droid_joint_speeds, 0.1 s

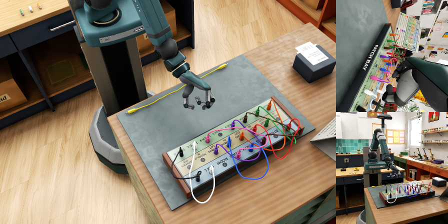R joints -18 29 124 -28 -64, 610 159 166, 66 -35 -67, 44 90 -4, 13, tips 18 27 106, 17 67 108, 7 43 75. Torso joints 706. Base. Camera 1245 -135 1147, -56 16 -81, 38 92 -7

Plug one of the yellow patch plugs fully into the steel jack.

[0.01, -0.67, 0.44, 0.93, -0.78, 0.86, 0.000, 0.000, 0.000, 0.000, 0.000, 0.000, 0.000, 0.000, 0.000, 0.000, 0.000, 0.000, 0.00]
